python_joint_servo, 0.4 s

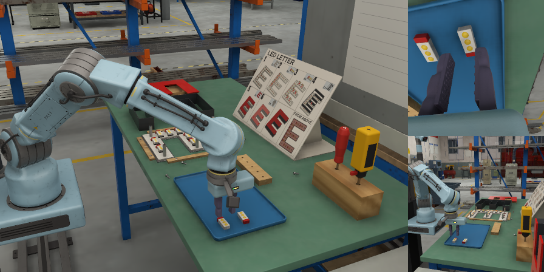R joints 66 46 35 81 -48 72 -138, 474 -427 52, 0 -1 -100, -100 -5 0, 25. Torso joints 441. Base. Camera 124 -1144 622, 35 83 -42, 92 -39 1
arm.servo_j([1.144, 0.810, 0.604, 1.411, -0.841, 1.252, -2.415])
arm.gripper.move(0.025)
torso.move(0.441)
base.move(0.000, 0.000, 0.000)

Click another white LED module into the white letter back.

arm.servo_j([1.138, 0.839, 0.591, 1.461, -0.840, 1.165, -2.353])
